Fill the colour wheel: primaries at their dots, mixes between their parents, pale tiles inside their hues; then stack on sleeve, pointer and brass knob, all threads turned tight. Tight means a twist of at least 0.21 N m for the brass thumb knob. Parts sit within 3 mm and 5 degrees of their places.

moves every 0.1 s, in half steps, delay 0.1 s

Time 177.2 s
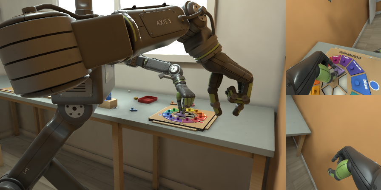C514 R548540368500600500600500499013t515527624i515567625m507544574r490540566l478539560e470505315 L549584504493599489455507589002t515466624i516444626m507455563r490457556l478458551e484524574

L499510503
L500506504
L500500504
L498500501509500495500e503492501
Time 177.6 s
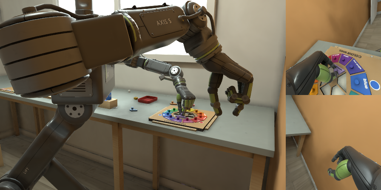C514 R548540368500600500600500499013t515527624i515567625m507544574r490540566l478539560e470505315 L550587505492599488454507589002t515466624i516444626m507455563r490457556l478458551e484525574

L495502496517500490500e505486501
L494502494515500491500
L495502496510500494500
hold
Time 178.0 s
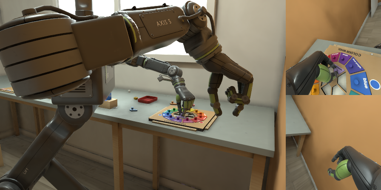C514 R548540368500600500600500499013t515527624i515567625m507544574r490540566l478539560e470506315 L550587504498600498454501589002t515466624i516444626m507455563r490457556l478458551e485523574

hold
hold
Lt501496499i501505499
L497500499500498500500t499500500i500501500
Lt500502500i500498500
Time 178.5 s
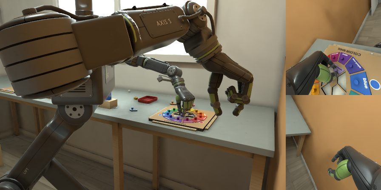C514 R548540368500600500600500499013t515527624i515567625m507544574r490540566l478539560e470505315 L550587504498600499454500589002t515466624i516444626m507455562r490457556l478458551e485523574

L498494501t500504500i499496500
L498470501t500505500i499492500m500500502r500501502l500501501
L498442501t500504500i499493499m500503504r500504503l501503503
L501418506500494500500t500499500i499496499m500501505r500501505l501502505
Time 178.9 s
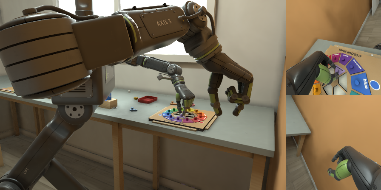C514 R548540368500600500600500499013t515527624i515567625m507544574r490540566l478539560e470505315 L550583504498600499454500589010t515471624i516438626m507455564r490458557l478459551e485522574

L504412514500482500500t500501500i499497500m500502505r500501503
L511432531500462500500i500498500m500500507r500499505l500500502
L517462544500442500500l500500502
L521482550500430500500
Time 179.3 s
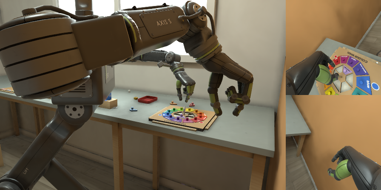C514 R548540368500600500600500499013t515527624i515567625m507544574r490540566l478539560e470505315 L552568509499600499437500577012t515472624i515434625m507457571r490459563l478461556e481517576

L522494557500424500500m499499502r500500502l500500502
L522500557500422500500
L524500556501422502500l501500502
L525498557502420499500r500501501
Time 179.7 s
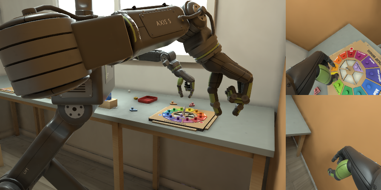C514 R548540368500600500600500499013t515527624i515567625m507544574r490540566l478539560e470505315 L557567521500600498405500531013t515473624i515434625m506456574r490459565l478461558e475515578

L525498557502422499500
L524498556500422500500e525504492
L524498556501420502500e537506487
L527498556503420501500e543508486
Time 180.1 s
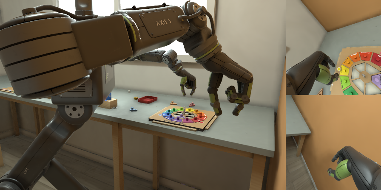C514 R548540368500600500600500499013t515527624i515567625m507544574r490540566l478539560e470505315 L562567534500600499404500474013t515473624i515434625m506456574r490460566l479461559e478516578

L525500557501422502500e545510482
L524498556500422500500e548514478
L524498556500422500500
L524500556501422502500
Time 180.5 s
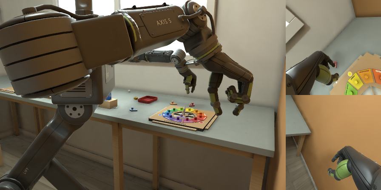C514 R548540368500600500600500499013t515527624i515567625m507544574r490540566l478539560e470505315 L568567546501600499435500424013t515473624i515434625m506456574r490460566l479461559e487518574

L524498556501422502500
L523502554501426502500
L523512549501430502500
L518534543503440501500
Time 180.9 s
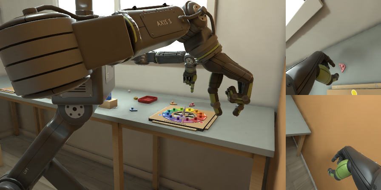C514 R548540368500600499600500499013t515527624i515567625m507544574r490540566l478539560e470505315 L573568558500600499486499401013t515473624i515434625m506456574r490460566l479461559e498521567

L513554534502452499500
L507558524500468500500
L505548516500480500500e517514481
L502530508502490499500
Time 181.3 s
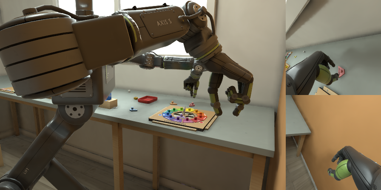C514 R548540368500600499600500499013t515527624i515567625m507544574r490540566l478539560e470505315 L576579565500600500518500402013t515473624i515434625m506456574r490460566l479461559e506526560

L499514503
L497504499500500500500
hold
hold
hold
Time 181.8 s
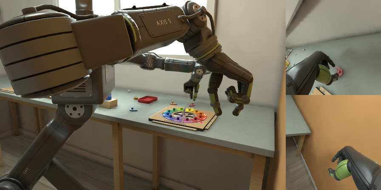C514 R548540368500600500600500499013t515527624i515567625m507544574r490540566l478539560e470505315 L576582566500600500521500402013t515473624i515434625m506456574r490460566l479461559e507527559

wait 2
L497510499500498500500
L496522498500494500500
L496528498
L497526499t500495500i500504500
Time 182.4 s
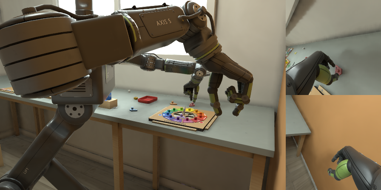C514 R548540368500600500600500499013t515527624i515567625m507544574r490540566l478539560e470505315 L576585565500600500523500403013t515473624i515434625m506456574r490460566l479461559e507528558

L497520499
L497512499t500495500i500504500
L498504501499500498500t500496500i500505500
Lt500496500
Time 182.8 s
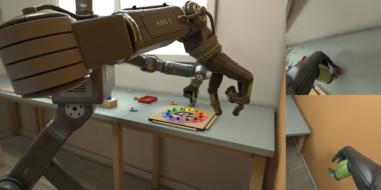C514 R548540368500600500600500499013t515527624i515567625m507544574r490540566l478539560e470505315 L576589565500600500523500403006t515468624i516438625m506456574r490460566l479461559e508530557

Lt500496500i500505500
Lt500496500i500505500
Lt501497499i501503499
Lt501493497i501507497m500500497r500500498l500500498
L499500498t501492497i501508497r500500497
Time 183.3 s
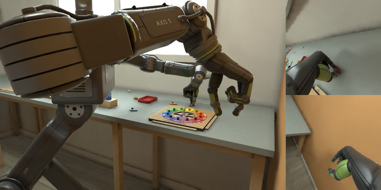C514 R548540368500600500600500499013t515527624i515567625m507544574r490540566l478539560e470505315 L576589565501600500523500403001t515465625i516441626m506456574r490460566l479461559e507530557

L500492493500506500500t501491497i501508497m500500497r500500497l501500497
L503484486500514500500m500500497r500500497
L512474469500530500500m500500497r500500497l501499498
L523468449500550500500i501508498m500500497r500500497l500500498
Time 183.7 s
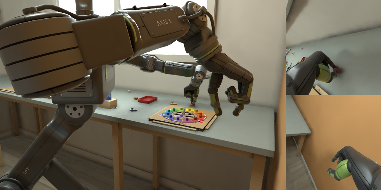C514 R548540368500600500600500499013t515527624i515567625m507544574r490540566l478539560e470505315 L576588564500600500519500402000t515464624i516442625m506456571r490460562l479461556e507530558

L530466433500564500500e501480506
L534468424500572500500m500500497r500500497l500500498
L535466418499578498500
L535468418499578498500m500500497r500499498l500499498
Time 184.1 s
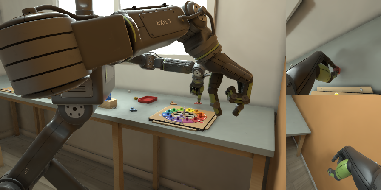C514 R548540368500600500600500499013t515527624i515567625m507544574r490540566l478539560e470505315 L583582550500600500474500403000t515464624i516442626m506456567r490460559l479461554e507526559

L534472421499576498500
L534478421500576500500m500500497r499499499l500499499
L536486420500578500500e509488495
L536492420497578499500m500499498r500499499l500499499
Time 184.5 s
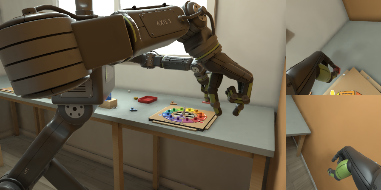C514 R548540368500600500600500499013t515527624i515567625m507544574r490540566l478539560e470505315 L591576533500600500426500433001t515464624i516442626m506455564r490459557l479459552e508525559

L534498421497576499500
L534498421499576498500
L535498423499576498500r499499499
L535496426499572498500
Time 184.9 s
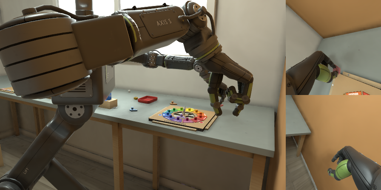C514 R548540368500600500600500499013t515527624i515567625m507544574r490540566l478539560e470505315 L599576515499600500401499486001t515464624i516442626m506454562r490458557l478458551e511524555

L530498433499564498500
L525498445499556498500
L518498459499544498500
L511498472499530498500
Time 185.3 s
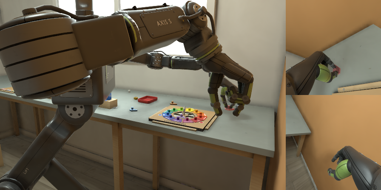C514 R548540368500600500600500499013t515527624i515567625m507544574r490540566l478539560e470505315 L606576501499600500406499534001t515464624i516442626m506454562r489458556l478458551e518525547

L505500485500516500500
L501498495500508500500
hold
L498498501
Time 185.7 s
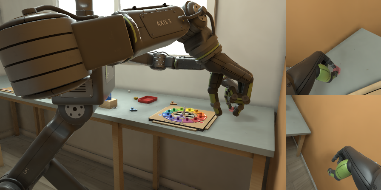C514 R548540368500600500600500499013t515527624i515567625m507544574r490540566l478539560e470505315 L608576496500600500412500548001t515464624i516442626m506454562r489458556l478458551e520525543

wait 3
B500500501
B500500510
B500500527
B500500546
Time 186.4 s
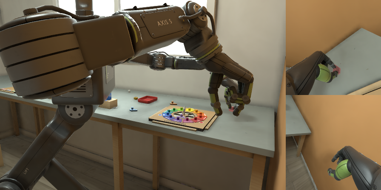C514 R549540369500600500600500500013t515527624i515567625m507544574r490540566l478539560e471505315 L608576498500600500412500547001t515464624i516442626m506454562r489458556l478458551e520526544

B499500557
B499501561
B500501557
B500500546
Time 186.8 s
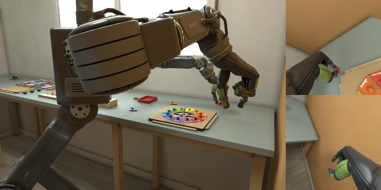C514 R560540386500600500599500515013t515527624i515567625m507544574r490540566l478539560e491505321 L598576523500600500405500533001t515464624i516442626m506454562r489458556l478458551e503525555

B500500528
B500500511
L498496497
hold
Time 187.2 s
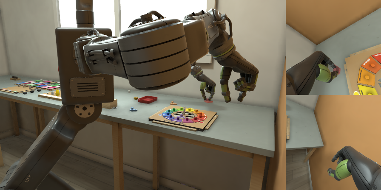C514 R565540398500600499597500525013t515527624i515567625m507544574r490540566l478539560e503505326 L590576538500600500403500523001t515464624i516442626m506454562r489458556l478458551e492526560

hold
hold
L495470499500506500500
L489442493502514499500
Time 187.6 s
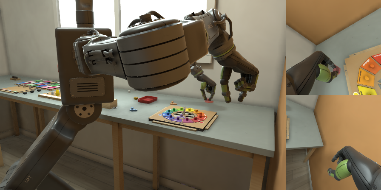C514 R565540398500600500597500525013t515527624i515567625m507544574r490540566l478539560e503505326 L590576537500600500403500524001t515464624i516442626m506454562r489458556l478458551e493525560

L477428481501530497500
L465434469501550497500
L457456463502564496500
L453480456502574496500
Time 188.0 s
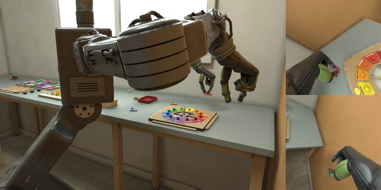C514 R565540398500600500597500525013t515527624i515567625m507544574r490540566l478539560e503505326 L586563533501600501410501545001t515464624i516442626m506454562r489458556l478458551e491521562

L449496454500578496500
L450498455500578496500e507508491
L449500454500578496500t500492498i501509497r500499500e513504487
L449498454500578496500
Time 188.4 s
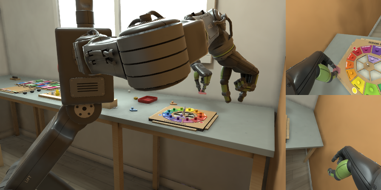C514 R565540398500600500597500525013t515527624i515567625m507544574r490540566l478539560e503505326 L576560523505600500448502586001t515464624i516442626m506454562r489458556l478458551e491523562

L450500455498578497500
L451500457496576498500
L454502458496572498500
L458506460498566497500
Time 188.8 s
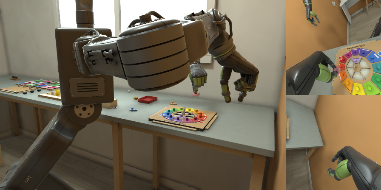C514 R565540398500600500597500525013t515527624i515567625m507544574r490540566l478539560e503505326 L565560513507600495504504600001t515465624i516442625m506454562r490457556l478458551e496525558

L464528468498556497500
L472552477497542499500e514518477
L480570486498528501500e508524481
L489574493500516500500e503532482
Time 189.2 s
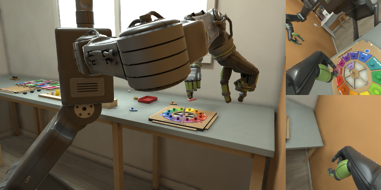C514 R565540398500600500597500525013t515527624i515567625m507544574r490540566l478539560e503505326 L558567506506599491544506589001t515465624i516442625m506454562r490457556l478458551e499528552

L493566497500508500500e499528487
L497548499
L498528501
L498512501
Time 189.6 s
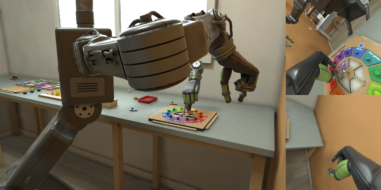C514 R565541398500600500597500525013t515527624i515567625m507544574r490540566l478539560e503505326 L557581504505599490552506585001t515465624i516442625m506454562r490457556l478458551e500533550

hold
hold
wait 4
L498506504497496499500
L498514504496496498500
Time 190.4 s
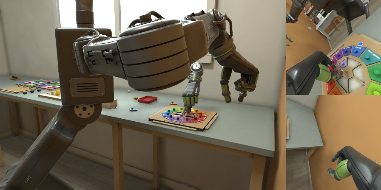C514 R565540398500600500597500525013t515527624i515567625m507544574r490540566l478539560e503505326 L557583504505599490551506586001t515465624i516442625m506454562r490457556l478458551e500534549

L498516504498498497500
L498510501
L497506502
L496502505
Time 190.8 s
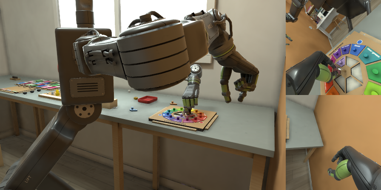C514 R565540398500600500597500525013t515527624i515567625m507544574r490540566l478539560e503505326 L557586505507599489550506586001t515465624i516442625m506454562r490457556l478458551e498536550

L498500504508500505500
L501502497515500510500t502492498
L501504495517498509500
L501504497512500504500
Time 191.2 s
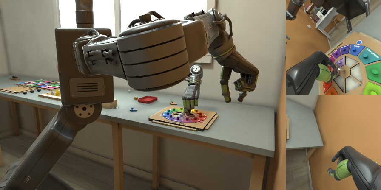C514 R565540398500600500597500525013t515527624i515567625m507544574r490540566l478539560e503505326 L557587505504600494550504587001t515464624i516442626m506454562r490457556l478458551e500535548

hold
hold
L498498501500500500500
hold
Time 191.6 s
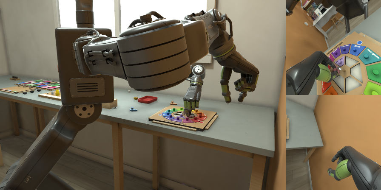C514 R565540398500600500597500525013t515527624i515567625m507544574r490540566l478539560e503505326 L557587505501600499550500587001t515464624i516442626m506454562r490457556l478458551e502534546

hold
L497498502500498500500t501494499i501507498
Lt500498499i500502499
L498498501500498500500t500501500i500499500
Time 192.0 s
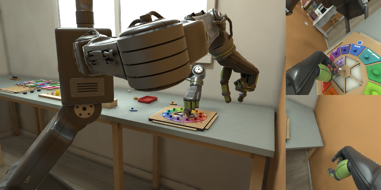C514 R565540398500600500597500525013t515527624i515567625m507544574r490540566l478539560e503505326 L557587505501600499549500587001t515465625i516442626m506454562r490457556l478458551e502534546

L498494501t500503500i499497500
L498474501t500505500i499495500
L497448502500502500500i499495500m500501505r500502503l501502502
L496422505500500500500i500497500m500502507r500501503l501502505
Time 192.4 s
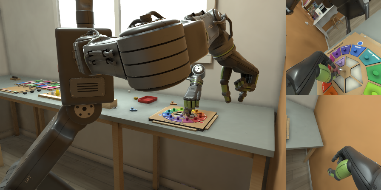C514 R565540398500600500597500525013t515527624i515567625m507544574r490540566l478539560e503505326 L557585505501600499548500588006t515468625i515439626m506454562r490457556l478458551e502534547

L495404515500496500500t501503500i500497500m500503506r500502506l500501504e501454521
L491400540500482500500m500500505r500500504l500501503
L486408567500470500500t500502500m500499505r500500504l500500502
L482436595498456501500r500500502
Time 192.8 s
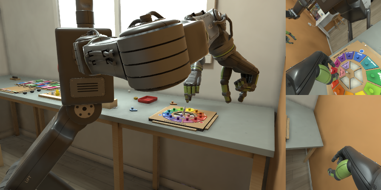C514 R565540397500600500597500525013t515527624i515567625m507544574r490540566l478539560e503505326 L557566508501600500544500590011t515472624i515434626m506457570r490459562l478461556e500525552

L480462615498446501500r500500502l501500502
L478484623501442502500m500500501r500500502e419488567
L476496624501442502500l500500502
L477510625500442500500m500500501r500501501
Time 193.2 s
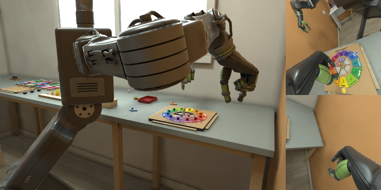C514 R565540398500600500597500525013t515527624i515567625m507544574r490540566l478539560e503505326 L553557531501600500507500600013t515472624i515434626m506456573r490459565l479461558e486521567

L478528620500442500500r500501501l500500501
L481552612501446502500
L483568601500452500500
L485576584500460500500e459514513
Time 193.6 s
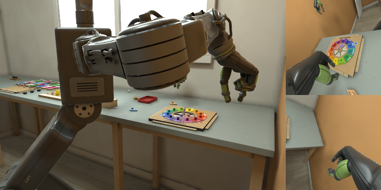C514 R565540398500600500597500525013t515527624i515567625m507544574r490540566l478539560e503505326 L548563557500600500465500594012t515472624i515434626m506456574r490460566l478461559e470523575

L489570563500470500500
L491556540500480500500
L494540522502488499500
L498522508
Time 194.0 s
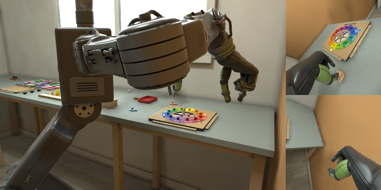C514 R565540398500600500597500525013t515527624i515567625m507544574r490540566l478539560e503505326 L546579572500600499444500583013t515472624i515434626m506456574r490460566l478461560e463526577

L498510501
L499502498500500500500
hold
hold
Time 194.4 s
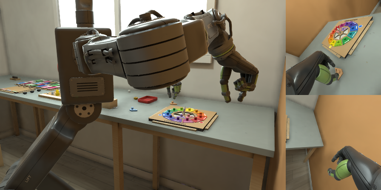C514 R565540398500600500597500525013t515527624i515567625m507544574r490540566l478539560e503505326 L546582574500600500442500581013t515472624i515434626m506456574r490460566l478461560e463527577

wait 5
L498508501
L498520501500502500500
L500526500
L500526500t500495500i500506500
